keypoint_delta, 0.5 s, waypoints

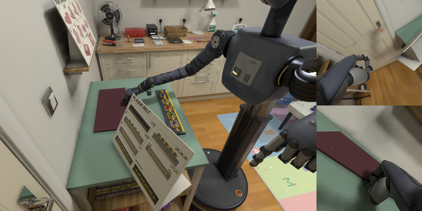R -194 706 904, -33 94 -7, -92 -34 -19, 0, tips 21 44 80, 17 47 124, 6 44 75, -10 41 66, -22 38 60. L 275 305 206, 0 100 0, 93 0 37, 0, tips 33 -78 94, 28 -110 121, 5 -40 64, -10 -38 59, -22 -37 55. Base. Camera 718, 2 62 78, 100 -3 0

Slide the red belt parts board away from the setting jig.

R463504479470489493472484494t500500500i498508502m500500499r500500500l500500500 L499500500t500500500i500501500m500500500r500500500l500500501 B500500500
